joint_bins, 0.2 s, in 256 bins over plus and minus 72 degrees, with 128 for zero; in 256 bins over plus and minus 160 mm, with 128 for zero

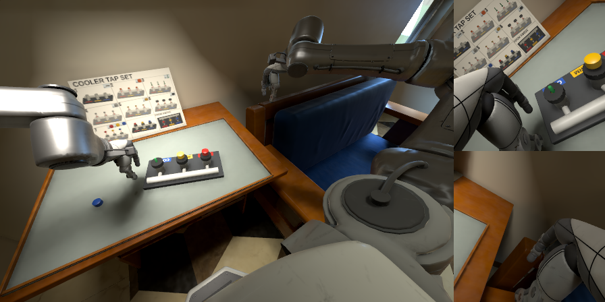R joints 69 104 -62 124 75 -65 61, 569 -482 228, 0 0 -100, 97 -26 0, 29, tips 14 20 134, 17 82 135, 7 47 80, -11 43 71. L joints 112 54 -102 120 -112 56 -94, 538 65 119, 0 0 -100, -97 23 0, 22, tips 14 -24 134, 17 -77 136, 7 -47 80, -11 -44 71. Torso joints 621. Base. Camera 126 -42 503, 62 -35 -70, -49 -87 0

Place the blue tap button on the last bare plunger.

128 128 128 128 128 128 128 70 128 128 128 128 128 128 128 128 128 128 128 128 125 139 122 131 124 122 122 54 128 128 128 128 128 128 128 128 128 128 128 128 128 128 128 128
